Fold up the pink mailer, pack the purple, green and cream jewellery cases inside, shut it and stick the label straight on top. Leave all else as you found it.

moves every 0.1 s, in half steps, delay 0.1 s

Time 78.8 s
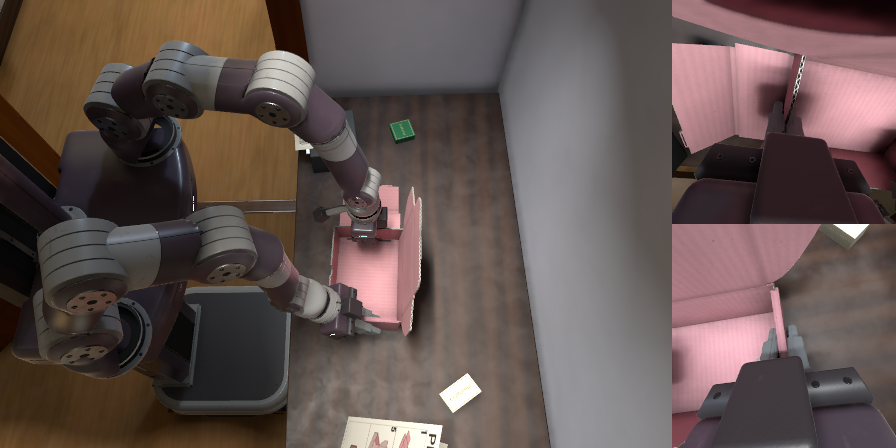C565 R502777322566575491492494400014e450666323 L499779374504600500492500400006e469659381

L502528502
hold
hold
R502522498495500490508
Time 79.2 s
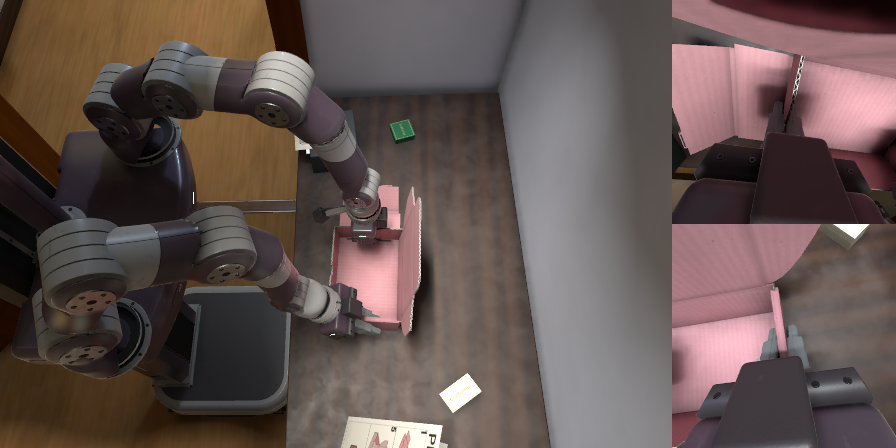C565 R502777322566575490492494400014e450667323 L500779374505600500492500400006e469659381

R502520498495500488500 L500528504
R502520498495500484500
R502520498497500484500 L500528502
R502522498497500484500 L500528502
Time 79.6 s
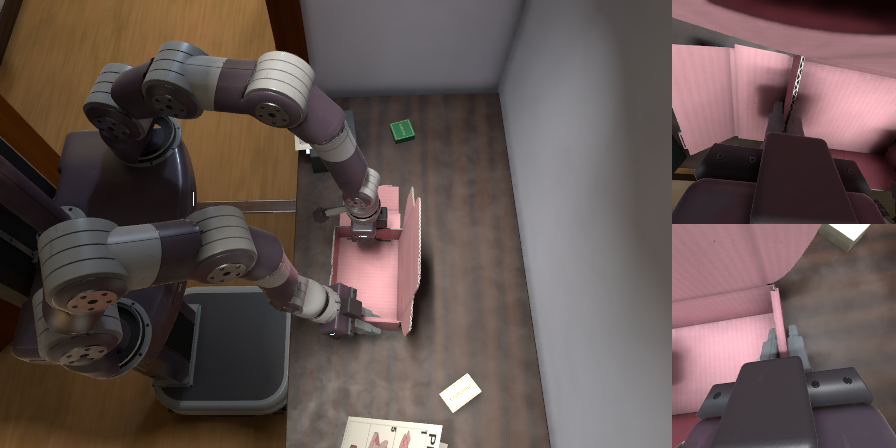C565 R502777322567573490492493401015e449667324 L500780374506600500491500400006e469659381

R502522498495500484500
R500522498495500484500
hold
hold
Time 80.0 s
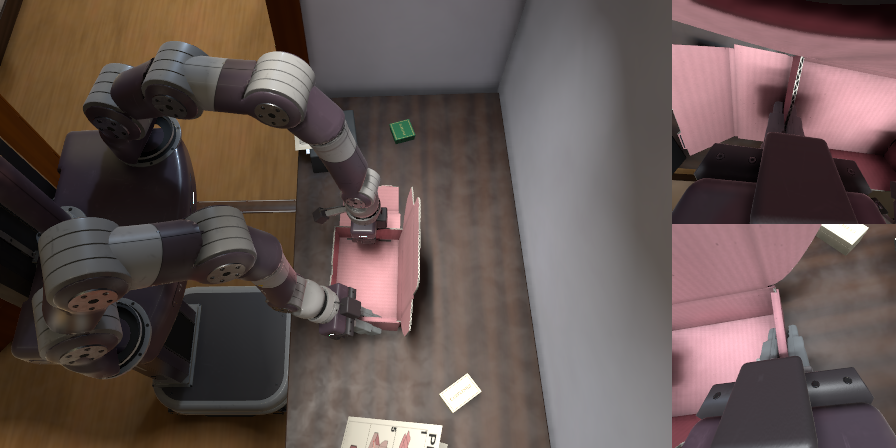C565 R502777322569571490492494401015e449668324 L500780374506600500491500400006e469659381

hold
hold
hold
hold
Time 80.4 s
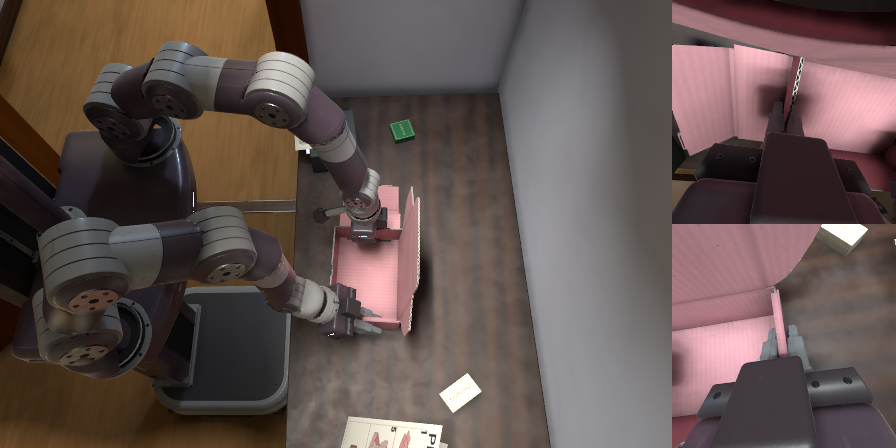C565 R502777322570571490492494401015e449668324 L500780374506600500491500400006e469660381

hold
hold
hold
hold
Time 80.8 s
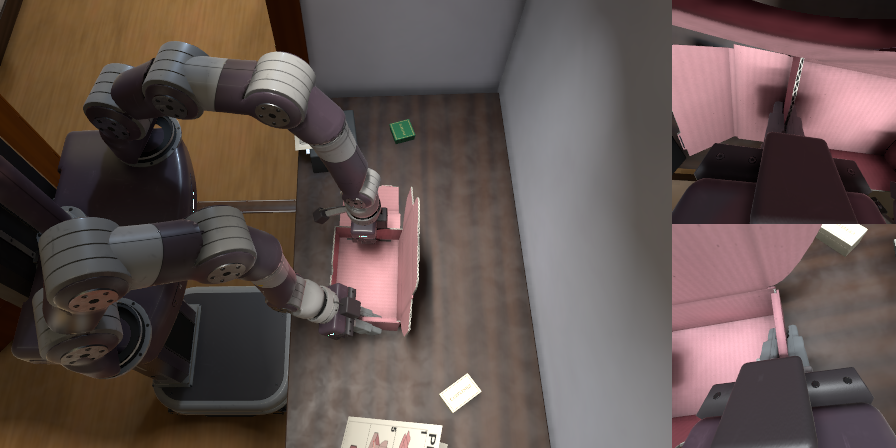C565 R502777322570571490492494401015e449668324 L500780374506600500491500400006e469660381

R500524498495500486500
R500522498495500482500
R500522498495500480500
R500522498495500478500
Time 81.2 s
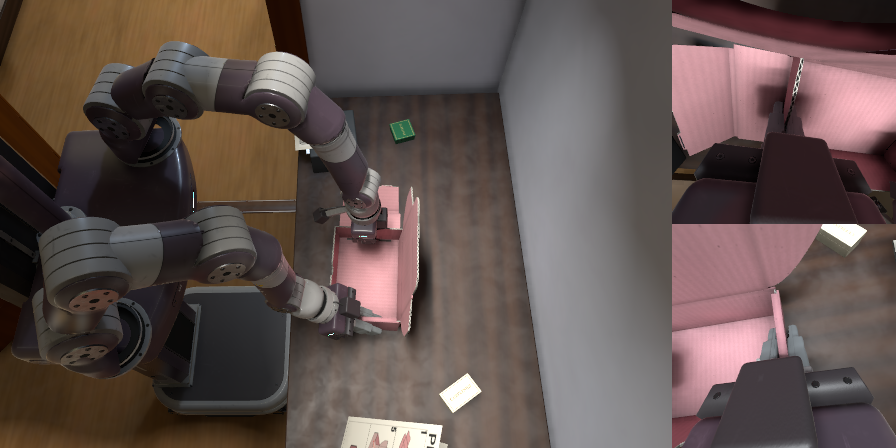C565 R502777322571570490492494401015e449668324 L500780374506600500491500400006e469660381

hold
hold
hold
R498524496495500484509
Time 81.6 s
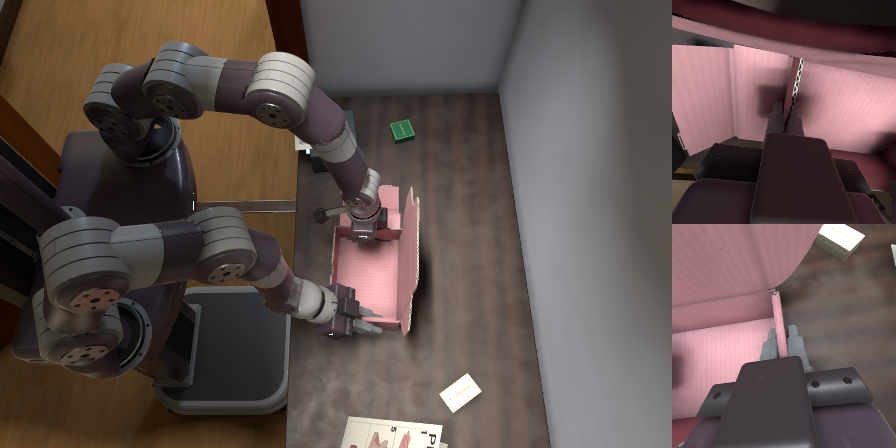C565 R503776322573568490492494401015e449669324 L500780374506600500491500400006e470660381

hold
hold
R498526498
hold
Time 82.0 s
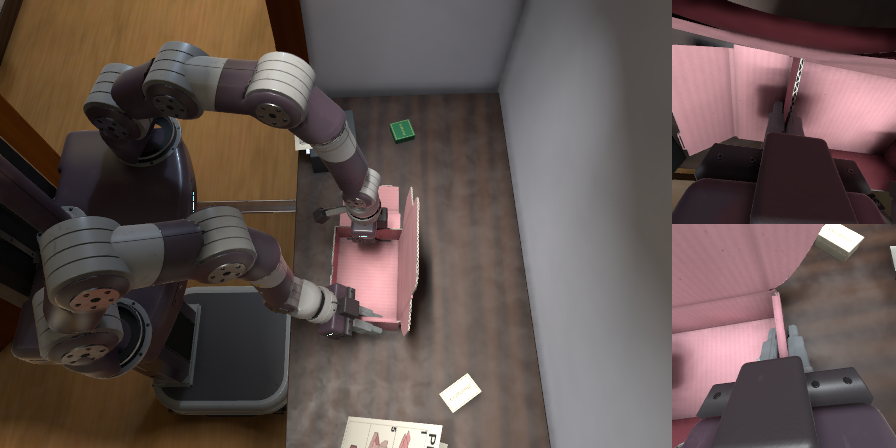C565 R503776322573567490492494401015e449669324 L500780374505600500491500400006e470660381

hold
hold
R498524498495500486490 L500522504
R500522498495500488500 L500516502
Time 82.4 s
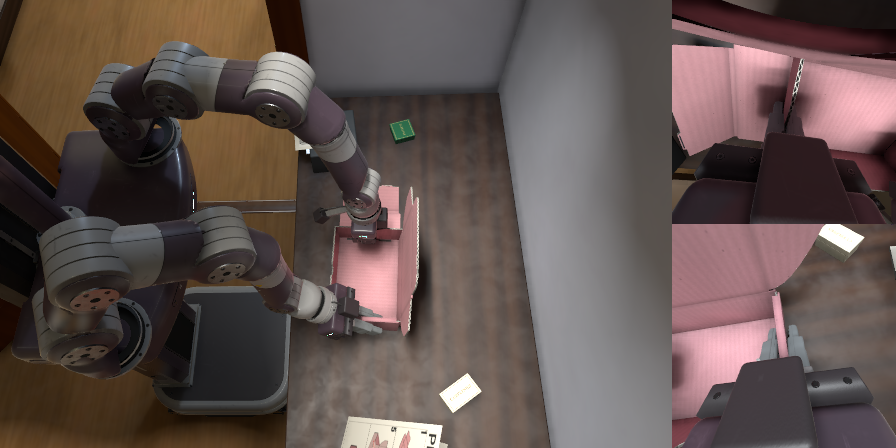C565 R503776322573567490492494401015e449669324 L500780374505600500491500400006e470660381

R500520498 L500512502
R500518498495500490500 L500506502500498500530
L500504502
L500496502
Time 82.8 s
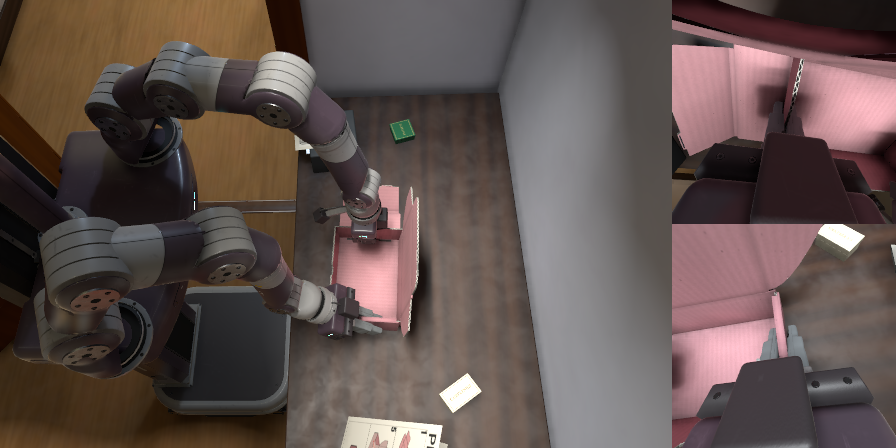C565 R503776322573567490492495400014e448669324 L500780374505600500492500400006e469659381

L498476502
L498450502
L500428500
L500420502500502498509
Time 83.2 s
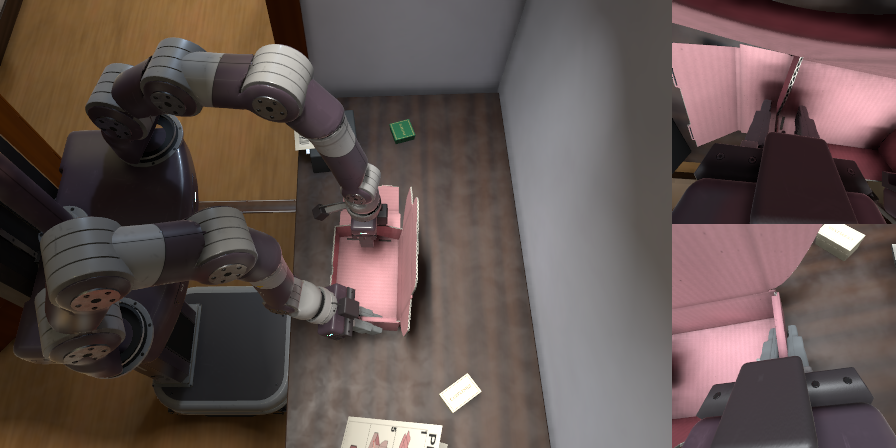C565 R503776322573568491492495400014e448669324 L500774374506600500492500400036e468655381

L501428512497504484500
L501442520492506466512
L504460530493510454500
L504472536497510448513
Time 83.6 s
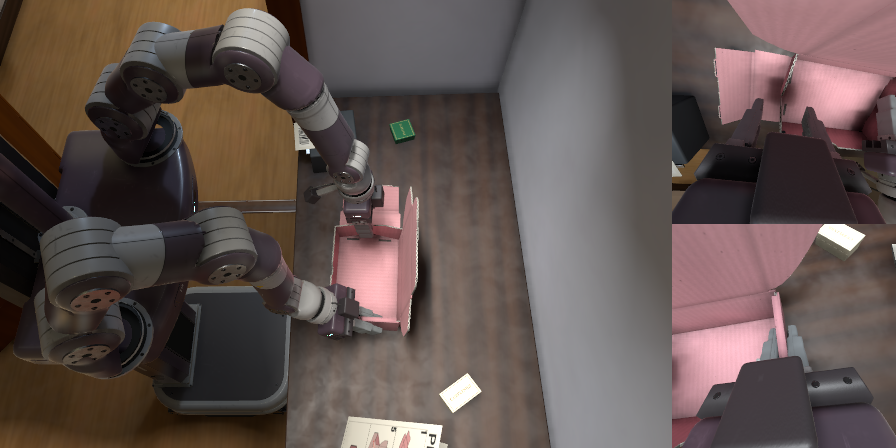C565 R503776322573568491492495400014e448669324 L500758377522597495489498401057e458638386

L502478536499508446500
L502478536499506450508
L508488538486498467500
L514502537467492484508
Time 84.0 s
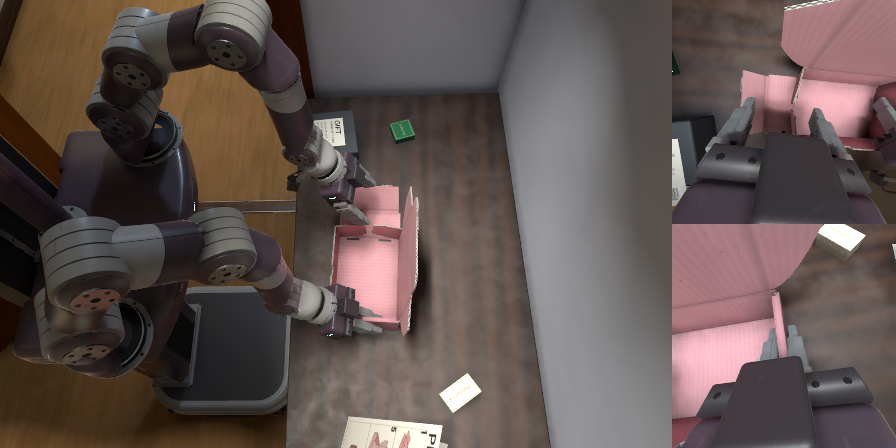C565 R503776322573568491492495400014e448669324 L500754383552585492483501401078e456637390

L516512537452488497500
L514512535448488503508
L512510533448492507500
L510508529454496509500
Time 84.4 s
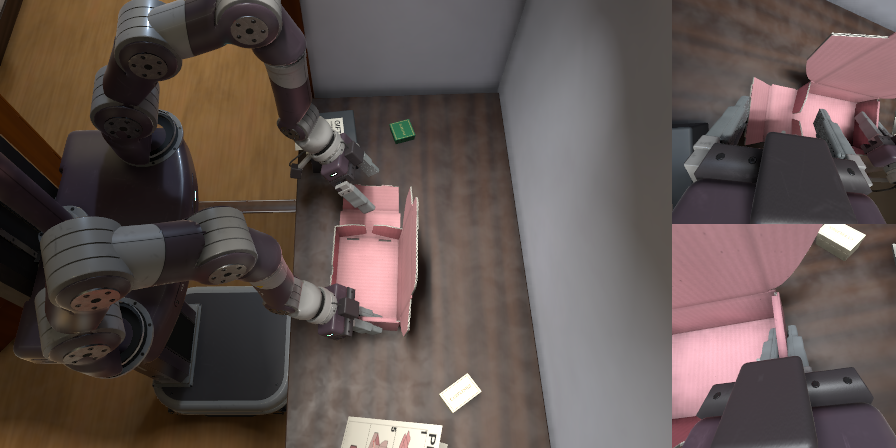C565 R503776322573568491492495400014e448669324 L503754391558577473490473404094e460642405

L505506520472498506500
hold
L502502500498500500500
hold
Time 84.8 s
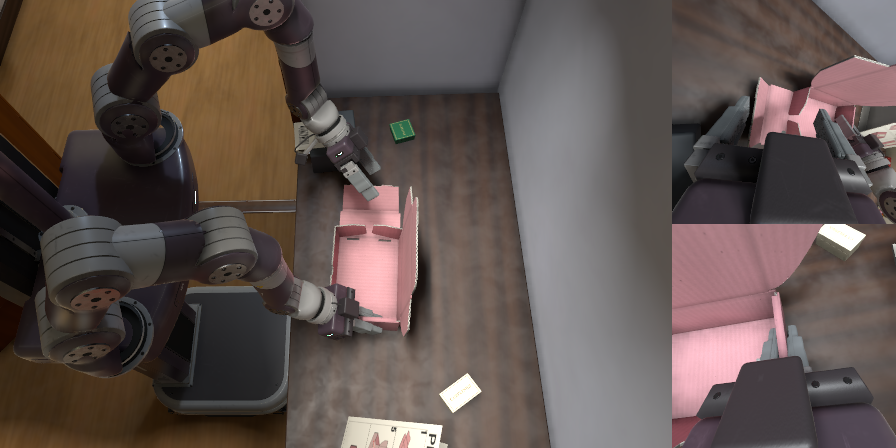C565 R503776322573568491492495400014e448669323 L504755395556571458493453412094e461646416

hold
L500524498
L500544494
L499544482502502502500
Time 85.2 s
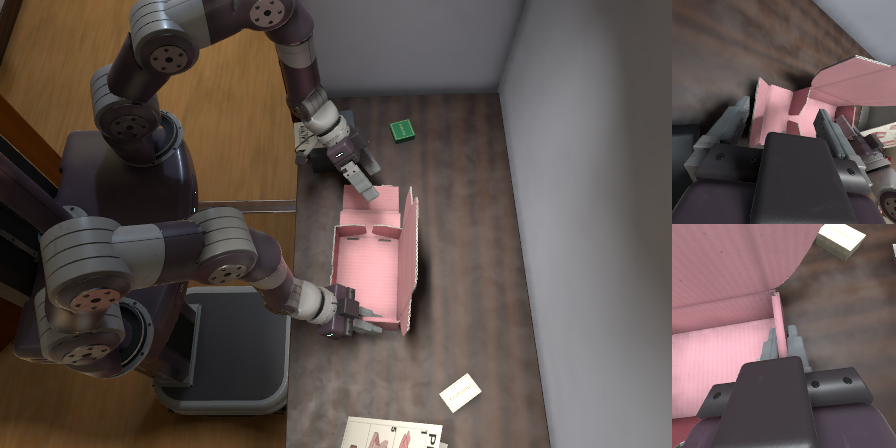C565 R503776322573568491492495400014e448669324 L504757395556571457493453412094e462648417

L498530468506502504500
L495520454510502505500
L497516446512502505500
L497520448510502503500
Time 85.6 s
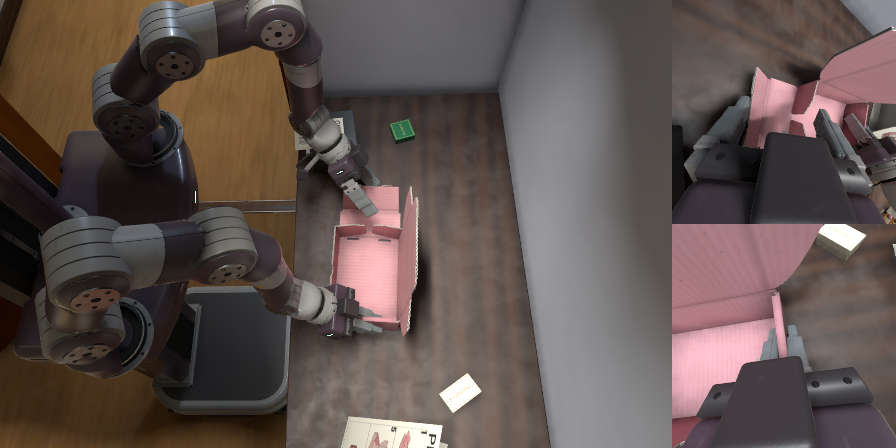C565 R503776322573568491492495400014e448669324 L503764389553574459493456411094e465653411

L497528456508502501500
L498534476508502501500
L500534496512500499500
L500536504520500499500
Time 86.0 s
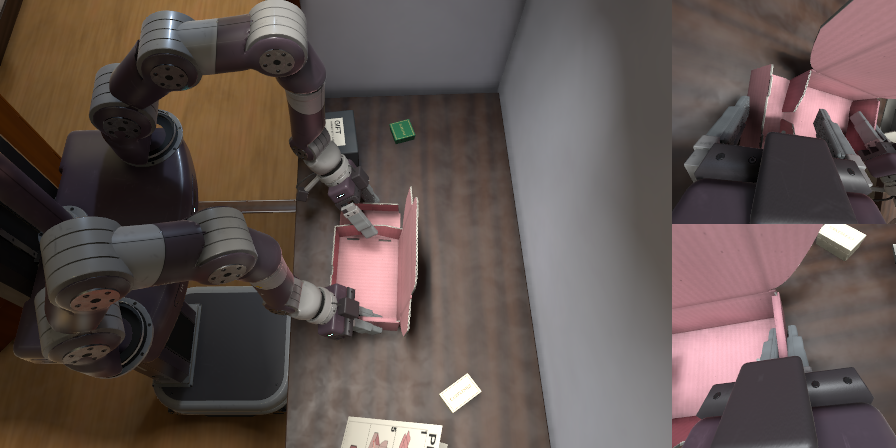C565 R503776322573568491492495400014e448669324 L503769381552578465492463407094e467656401

L500536504528500498500
L500532498530500498500
L500526496526500498500
L499516492518500499500
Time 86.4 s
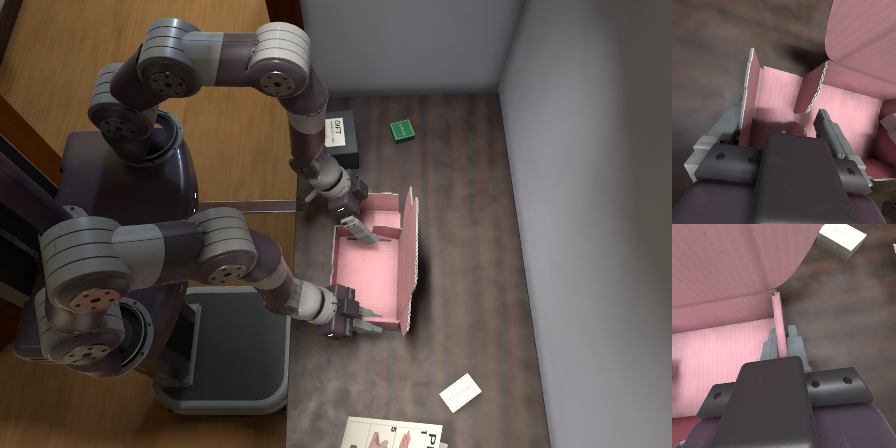C565 R503776322573568491492495400014e448669324 L503776381553582479492481402094e468660393

L499510488
L501494488496500502500
L501478490486500503500
L501462490476500502500
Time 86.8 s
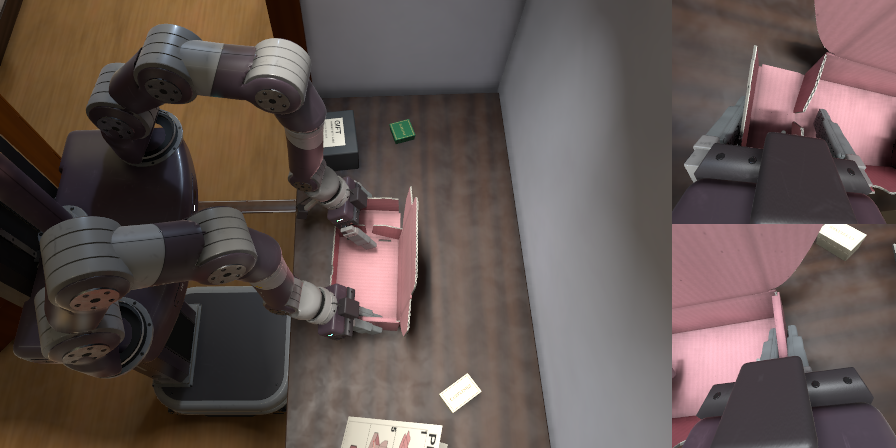C565 R503776323573568491492495400014e448669323 L502777380554583487492490401094e467660388

L501454488470502502500
L501450484462502502500
L501450480454500503500
L502452476448500503500
